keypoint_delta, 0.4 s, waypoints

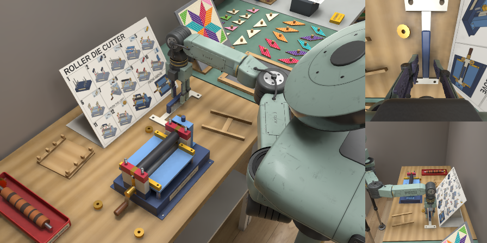R -7 974 1181, 1 100 0, -81 0 58, 36. Base. Camera 1022, 0 68 73, 100 -1 0

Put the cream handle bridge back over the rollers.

R500501500471500521529500479 B500500500
